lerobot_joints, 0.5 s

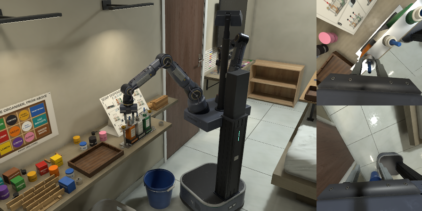R joints 34 15 8 95 -22 63 70, 402 -439 197, 0 0 -100, -100 -4 0, 55. L joints 69 23 -21 75 7 63 -120, 116 703 158, 0 0 -100, -52 -85 0, 36. Torso joints 580. Base. Camera -1305 1409 982, 76 -50 -41, -56 -83 -2
{"right_j1.pos": 33.7, "right_j2.pos": 15.2, "right_j3.pos": 8.2, "right_j4.pos": 94.5, "right_j5.pos": -22.3, "right_j6.pos": 63.1, "right_j7.pos": 70.4, "right_grip.pos": 50, "left_j1.pos": 68.6, "left_j2.pos": 22.7, "left_j3.pos": -20.6, "left_j4.pos": 75.4, "left_j5.pos": 7.4, "left_j6.pos": 63.0, "left_j7.pos": -120.2, "left_grip.pos": 33, "t1.pos": 580.2, "forward.pos": 0.0, "left.pos": 0.0, "turn_left.pos": 0.0}

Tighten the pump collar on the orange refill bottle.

{"right_j1.pos": 33.7, "right_j2.pos": 15.2, "right_j3.pos": 8.2, "right_j4.pos": 94.5, "right_j5.pos": -22.3, "right_j6.pos": 63.1, "right_j7.pos": 70.4, "right_grip.pos": 50, "left_j1.pos": 68.6, "left_j2.pos": 23.0, "left_j3.pos": -20.6, "left_j4.pos": 75.0, "left_j5.pos": 7.1, "left_j6.pos": 63.7, "left_j7.pos": -120.5, "left_grip.pos": 48, "t1.pos": 580.2, "forward.pos": 0.2, "left.pos": 0.0, "turn_left.pos": 0.0}
